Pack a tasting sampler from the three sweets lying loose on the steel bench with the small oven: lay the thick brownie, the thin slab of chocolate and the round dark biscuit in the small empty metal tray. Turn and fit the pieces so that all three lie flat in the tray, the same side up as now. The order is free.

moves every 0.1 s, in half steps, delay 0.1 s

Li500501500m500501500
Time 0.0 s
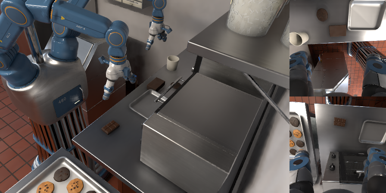C541 R481634418500600500558500582114t500428616i515570617m485570617e406565426 L522639525500600500442500418115t500572616i515429617m485429617e450555532

R486500490 L491508486t500495500i500506500m500506500
R465500476 L478522463t500488500i500512500m500512500
R438498457 L463536436500502500500t500488500i500511500m500511500
R417498445 L452546415t500493500i500502500m500502500
R408498437 L447552406500502500500t500495501i500504501m500504501
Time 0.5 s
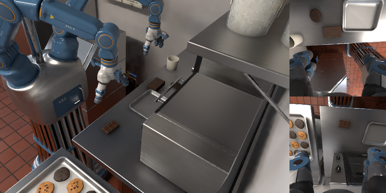C541 R472634412500600500558500582114t500428616i515570617m485570617e400562423 L516645515500600500442500419098t500561616i515441618m485441618e450555530

R408498435 L444556404500504500500t500499500i500502500m500502500
R407498433 L446556404t500497500
R405500434 L446556404500502500500t500489501i500508501m500508501
R403500434 L446556404500504500500t500500499i500500499m500500499
R406500436 L444556404t500498500i500502500m500502500
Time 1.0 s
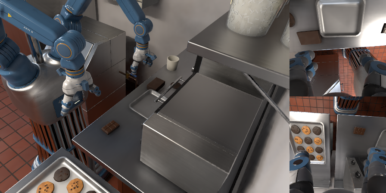C541 R446634394500600500558500582114t500428616i515570617m485570617e379554417 L502660489500600501439500420087t500554617i515445618m485445618e450555519

R408498437 L444556404497504499500t500493500i500507500m500507500
R410498436 L446556404497504499500t500503499i500499499m500499499
R422500445 L446554404500504500500
R441500460 L446554404500504500500
R465498476 L446556404
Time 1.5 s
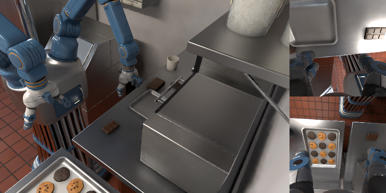C541 R423634377501600500558500582114t500428616i515570617m485570617e363551415 L487676462500600501437501423088t500556616i515445618m485445618e452561499

R486498490 L447556406500502500500
R497500499 L447556406500504500500
L447556408
L455550420497502499500
L466540440
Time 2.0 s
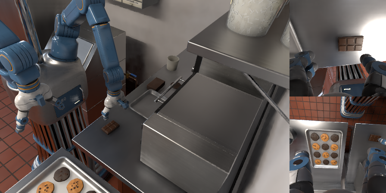C541 R420634375500600500558500582114t500428616i515570617m485570617e360550415 L472692437500600501435501424092t500558616i515444617m485444617e448573475

L480524464
L492510488
hold
hold
hold
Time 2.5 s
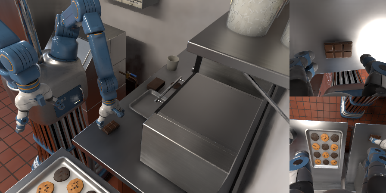C541 R420634375500600500558500582114t500428616i515570617m485570617e360550414 L469696430500600500434500424092t500558616i515444617m485444617e445578468

hold
L500520500
L500542500
L500546500
L499540498e513530489
L498530501
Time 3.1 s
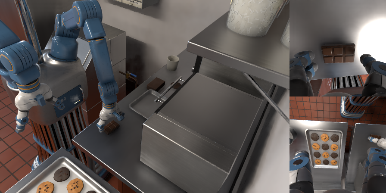C541 R420634375500600500558500582114t500428616i515570617m485570617e360550414 L469704430500600500434500425092t500558616i515444617m485444617e448585465

L499522503
L500512500
hold
hold
hold
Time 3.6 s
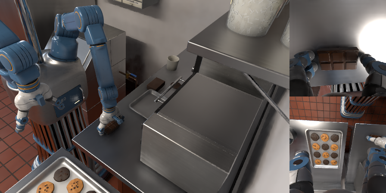C541 R420634375500600500558500582114t500428616i515570617m485570617e360550414 L469708430501600501434501424092t500558616i515443617m485443617e448587464

Lt500494500i500507500m500507500
Lt500489500i500512500m500512500
Lt500488500i500513500m500513500
Lt500495501i500504501m500504501
Lt500497500i500502500m500503500
Lt500495500i500504500m500504500
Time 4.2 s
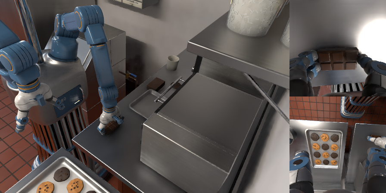C541 R420634375500600500558500582114t500428616i515570617m485570617e360550414 L469708430501600500434501425077t500551616i515451617m484451617e448587464

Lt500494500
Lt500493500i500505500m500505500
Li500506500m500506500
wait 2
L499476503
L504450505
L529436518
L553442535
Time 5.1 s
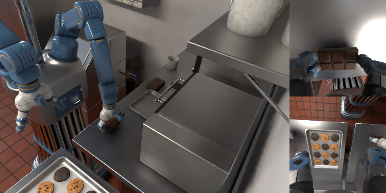C541 R420634375500600500558500582114t500428616i515570617m485570617e360550414 L470701431501600500434500425076t500550616i515452617m484452617e447583466

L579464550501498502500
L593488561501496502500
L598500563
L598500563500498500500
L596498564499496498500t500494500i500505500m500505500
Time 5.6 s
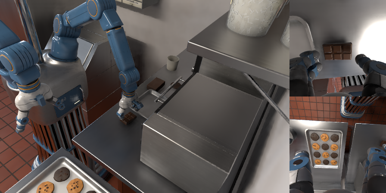C541 R420634375500600500558500582114t500428616i515570617m485570617e360550414 L496695447500600500436500423067t500546616i515456617m484456617e461581482

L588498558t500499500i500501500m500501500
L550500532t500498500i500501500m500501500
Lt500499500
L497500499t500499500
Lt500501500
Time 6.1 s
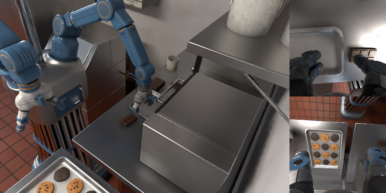C541 R420634375500600500558500582114t500428616i515570617m485570617e360550414 L508695455500600500437500422063t500543616i515457617m484457617e467583488

Lt500501500
L500500500500502500500t500499500
L489498493500520500500t500499500i500501500m500501500
L479494486500542500500
L472494484500562500500
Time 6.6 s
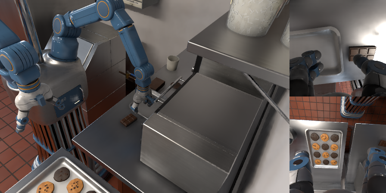C541 R420634375500600500558500582114t500428616i515570617m485570617e360550414 L506695454500600500429500429063t500543616i515458617m484458617e466583488

L471494482500576500500
L473496481500582500500
L476498483500582500500
L476500485500584500500
L474500485500584500500
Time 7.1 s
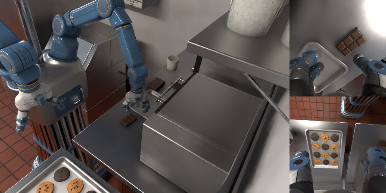C541 R420634375500600500558500582114t500428616i515570617m485570617e360550414 L499694449501600500400501494062t500543616i515458617m484458617e466582489

L472502484500582500500
L473506481500580500500
L474510483500568500500
L477512486500552500500
L487508492500530500500
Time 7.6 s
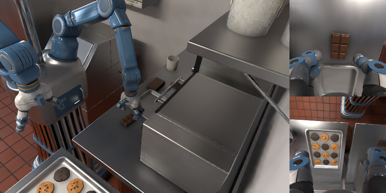C541 R420634375500600500558500582114t500428616i515570617m485570617e360550414 L492695444501600500421501561062t500543616i515458617m484458617e468583490

hold
L500500500
hold
L501502502
L501518502500500500500
L500538500
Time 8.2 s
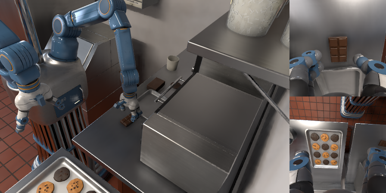C541 R420634375500600500558500582114t500428616i515570617m485570617e360550414 L491697443500600499427501568062t500543616i515458617m484458617e468585489

L500544500
L500540500e512530492
L500530500
L498522501
L499512503
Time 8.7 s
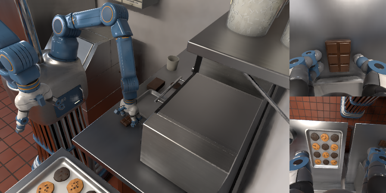C541 R420634375500600500558500582114t500428616i515570617m485570617e360550414 L491707443500600500427500568062t500543616i515458617m484458617e471591487

hold
hold
Lt500498500i500502500m500502500
Lt500492500i500508500m500508500
Lt500488500i500512500m500512500
L500504500t500488500i500512500m500512500
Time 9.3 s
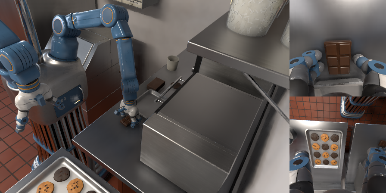C541 R420634375500600500558500582114t500428616i515570617m485570617e361550414 L491708444500600500427500568057t500541616i515461617m484461617e471592487

Lt500497500i500501500m500501500
Lt500498499i500501499m500501499
Lt500495498i500502499m500503499
hold
Lt500494499i500504499
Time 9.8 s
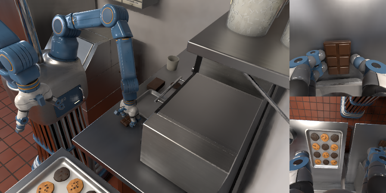C541 R420634375500600500558500582114t500428616i515570617m485570617e361550414 L491708444500600500427500568047t500536615i515466617m484466617e471592487

hold
hold
L500474500m500504499
L506446504
L524434530500496500500
L547444561500492500500
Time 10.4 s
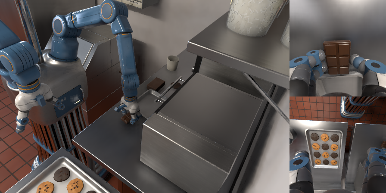C541 R420634375500600500558500582114t500428616i515570617m485570617e361550414 L493699446500600500426500567046t500535616i515466617m484466617e470586491

L564470582500492500500
L570496587500492500500
L559512572500494500500
L541516550500496500500
L519512527
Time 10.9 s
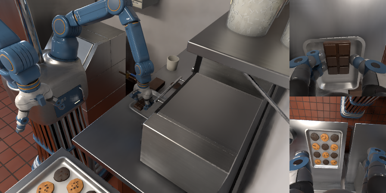C541 R421634375500600500558500582114t500428616i515570617m485570617e361550414 L508697464500600500422500563046t500535616i515466617m484466617e474584504

hold
hold
hold
L500498500
L500502500
L498516501
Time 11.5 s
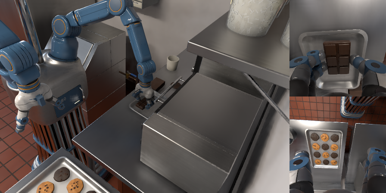C541 R420634375500600500558500582114t500428616i515570617m485570617e360550414 L510698466500600500422500562046t500535616i515466617m484466617e476586506

L498530501
L499532503
L501528502
L499522503
L498514501
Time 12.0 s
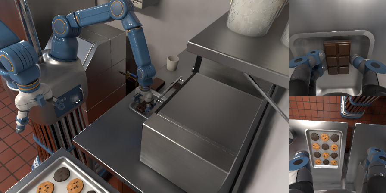C541 R420634375500600500558500582114t500428616i515570617m485570617e360550414 L509705467500600500422500562046t500535616i515466617m484466617e477590504

L500508500
L500502500
hold
hold
Lt500498500i500502500m500502500
Lt500499500i500501500m500501500
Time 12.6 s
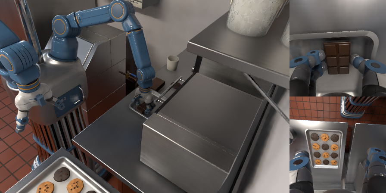C541 R420634375500600500558500582114t500428616i515570617m485570617e361550414 L509707467500600500422500562046t500535616i515466617m484466617e478592503

Lt500501500i500499500m500499500
Lt500502500i500498500m500498500
Lt500503500i500497500m500497500
Lt500503500
Lt500503500
Lt500503500
L500498500504500505500m500499500
L502494499511500513500t500502500
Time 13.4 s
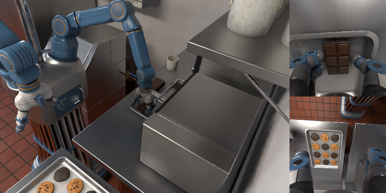C541 R420634375500600500558500582114t500428616i515570617m485570617e361550414 L509707467500600500422500562052t500538616i515463617m484463617e478592503

L502490499517500520500t500501500
L501488497518500524500t500499500
L497488499518500524500t500499500
L490490507515500520500i500499500
L483492512510500512500
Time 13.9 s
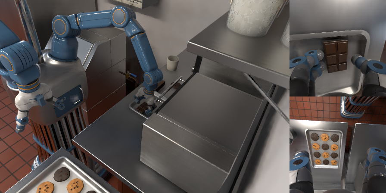C541 R420634375500600500558500582114t500428616i515570617m485570617e360550414 L510704466483597514424478561054t500539616i515463617m484463617e480599500

L477496520
L475498521501500502500
L480498517
L487500511
hold
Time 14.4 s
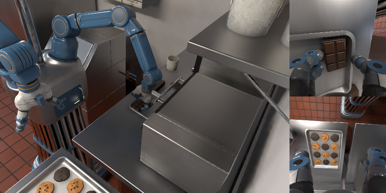C541 R420634375500600500558500582114t500428616i515570617m485570617e361550414 L504703471477596518425471559054t500539616i515462617m484463617e479597502

hold
Lm500499500
hold
L500484500t500506500i500494500m500494500
L506458498500498500500t500512500i500489500m500489500e497480516
L525446513496486499500t500513500i500487500m500487500e498474534
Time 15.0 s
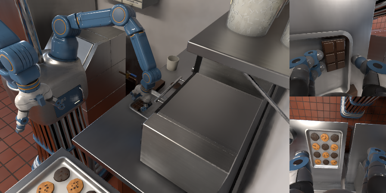C541 R420634375500600500558500582114t500428616i515570617m485570617e361550414 L504701471477596518425471559059t500541616i515460617m484460617e479594503

L551454542487468500500
L573472565479452500500
L583488576474440498500
L584498580471434495500
L582500579470430491500
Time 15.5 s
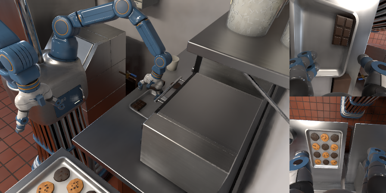C541 R420634375500600500558500582114t500428616i515570617m485570617e360550414 L519693483475597496409478535081t500552616i515449617m484449617e481593519

L579498577472428486500
L578498578474426483500
L579500576475426481500
L579502577478428478500
L581502577484432476500
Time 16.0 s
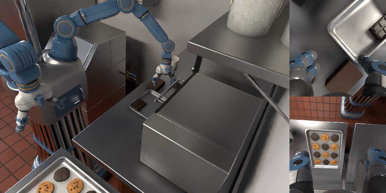C541 R420634375500600500558500582114t500428616i515570617m485570617e361550414 L541693504503593463404492472082t500553616i515448617m484448617e480595541

L581502577488440476500
L571506565491452480500
L554510550493468485500
L533510529497482490500
L512506511
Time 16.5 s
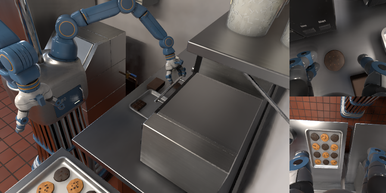C541 R420634375500600500558500582114t500428616i515570617m485570617e360550414 L561694524539584463430502429082t500553616i515448617m484448617e479601552

hold
hold
L500500500
hold
hold
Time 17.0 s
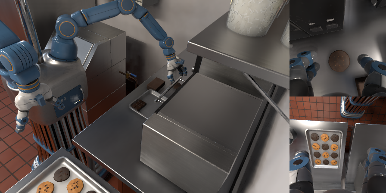C541 R420634375500600500558500582114t500428616i515570617m485570617e360550414 L562695524541584464431503428082t500553616i515448617m484448617e479601552

L500520500
L502542499
L503546501
L503538501
L500530500
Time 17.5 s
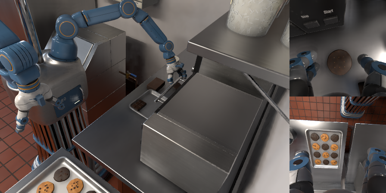C541 R420634375500600500558500582114t500428616i515570617m485570617e360550414 L562702524541584464431503428082t500553616i515448617m484448617e481607552

L499522498
L500510500
hold
hold
L500504500
Lt500497500i500503500m499503500
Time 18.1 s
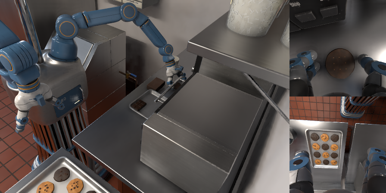C541 R420634375500600500558500582114t500428616i515570617m485570617e360550414 L562706525541584464431504428082t500553616i515448617m486449617e481611552

Lt500491500i500508500m499509500
Lt500487500i500512500m499513500
Lt500488500i500512500
Lt500488500i500512500m498512500
Lt500497500i500511500
